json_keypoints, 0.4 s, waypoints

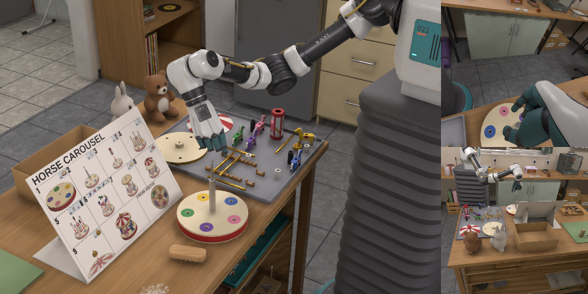R 445 -359 1032, -34 6 -94, 52 84 -13, 15, tips 15 25 124, 15 68 126, 7 43 74, -10 41 66, -22 39 59. Base. Camera 1430 497 1860, -64 -56 -54, -66 75 0
{"arm": {"points": [485.2, -366.6, 1144.4, 435.7, -373.9, 1033.9, 454.2, -344.3, 1029.3], "thumb": [15.3, 25.5, 124.0], "index": [15.1, 68.5, 125.7], "middle": [6.6, 43.0, 74.3], "ring": [-10.0, 40.6, 66.4], "little": [-21.6, 39.4, 59.4]}, "base": [0.0, 0.0, 0.000]}

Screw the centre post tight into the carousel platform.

{"arm": {"points": [520.8, -378.8, 1076.4, 475.7, -380.1, 963.7, 489.8, -346.7, 963.5], "thumb": [15.4, 25.6, 124.1], "index": [14.9, 68.2, 125.7], "middle": [6.5, 43.0, 74.5], "ring": [-10.0, 40.6, 66.5], "little": [-21.3, 39.3, 58.7]}, "base": [0.1, 0.1, 0.000]}
